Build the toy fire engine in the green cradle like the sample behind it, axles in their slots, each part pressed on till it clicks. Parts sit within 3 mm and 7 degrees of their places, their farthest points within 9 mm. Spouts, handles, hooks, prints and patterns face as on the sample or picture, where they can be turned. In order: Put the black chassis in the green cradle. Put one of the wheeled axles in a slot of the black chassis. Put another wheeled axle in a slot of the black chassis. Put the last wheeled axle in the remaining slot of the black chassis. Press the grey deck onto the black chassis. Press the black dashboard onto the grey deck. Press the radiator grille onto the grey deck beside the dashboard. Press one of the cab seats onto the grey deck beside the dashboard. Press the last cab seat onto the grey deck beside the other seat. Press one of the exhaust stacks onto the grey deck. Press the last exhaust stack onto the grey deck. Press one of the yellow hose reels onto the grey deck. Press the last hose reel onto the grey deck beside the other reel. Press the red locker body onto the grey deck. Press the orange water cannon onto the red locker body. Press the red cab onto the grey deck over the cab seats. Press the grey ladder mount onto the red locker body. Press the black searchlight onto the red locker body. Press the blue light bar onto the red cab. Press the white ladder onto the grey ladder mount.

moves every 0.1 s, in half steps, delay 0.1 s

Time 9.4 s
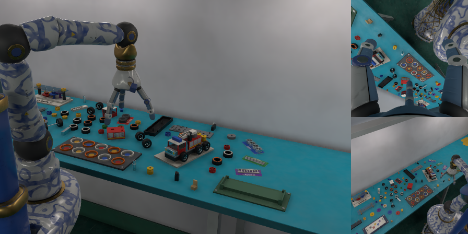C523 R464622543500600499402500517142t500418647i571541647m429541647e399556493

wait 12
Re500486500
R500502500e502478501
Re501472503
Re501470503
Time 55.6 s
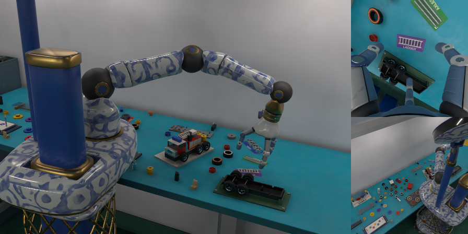C523 R577669567479598508588522458119t500432647i559534647m441534647e516587589

hold
hold
hold
hold
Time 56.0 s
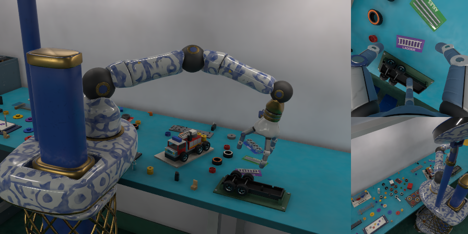C523 R577669567479598508588522458119t500432647i559534647m441534647e517587590

hold
R500486500
R496468502
R484448512
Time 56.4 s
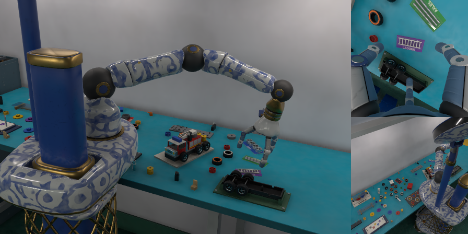C523 R577667567479598508588522458119t500432647i559534647m441534647e517587590

R470436524
R444436546
R421448566e432436579
R406470577e421446586
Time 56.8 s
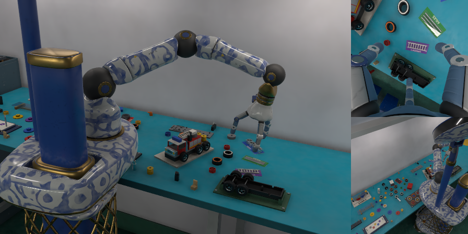C523 R569655574480598508588521458119t500432647i559534647m441534647e510576597

R400488583e414454582
R397498584e410460573
R396500586501500503500e405464566
R397502584e404466556
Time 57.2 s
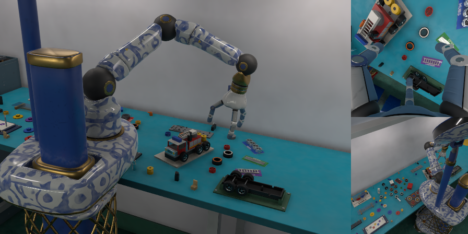C523 R548652591480598508588521457119t500432647i559534647m441534647e492565614

R396502586e402468548
R396500586e398470539
R396500586e397474531
R396500586501498503500e397478524
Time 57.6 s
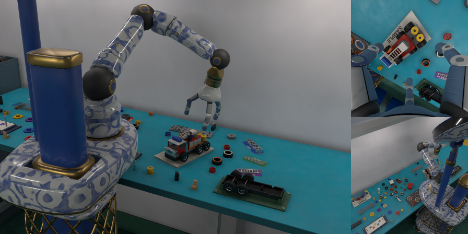C523 R527652609480598508588521457119t500432647i559534647m441534647e471558625

R397500584e398480518
R398500582e398484509
R398500582e400486503
R396500581e401488497
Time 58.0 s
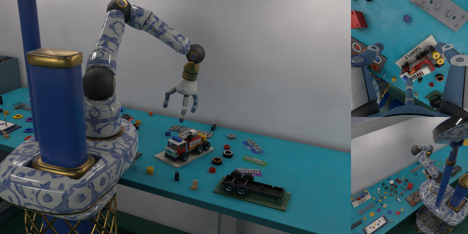C523 R505652627480598508588521458119t500432647i559534647m441534647e449554629

R398500582e405492492
R397500584e410496488
R397498584e418498483
R398498582e422502483
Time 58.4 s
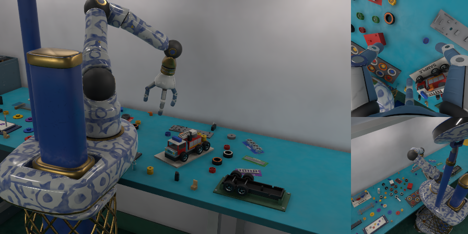C523 R484652644480598508588521458119t500432647i559534647m441534647e428552628

R398500582502498501500e429506483
R398500582e435510484
R398500582e440514484
R399498581e448518487
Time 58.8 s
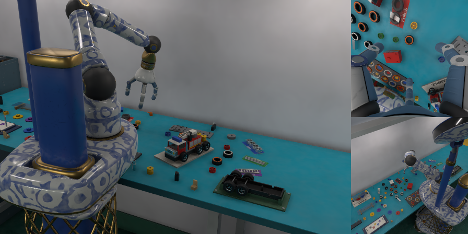C523 R462652662481598508589521459119t500432647i559534647m441534647e412553624

R398498582e453520489
R398498582e457524494
R398500582e464528498
R400500583e469532501
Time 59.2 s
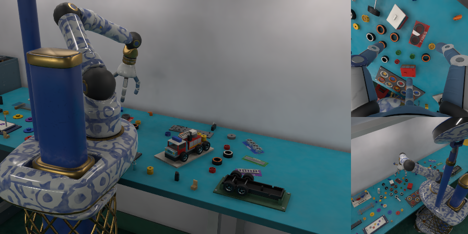C523 R441652679481598508589521459119t500432647i559534647m441534647e401558622

R400498583e475534507
R401500582502498501500e481538512
R403506583e487544518
R404520584e494554527
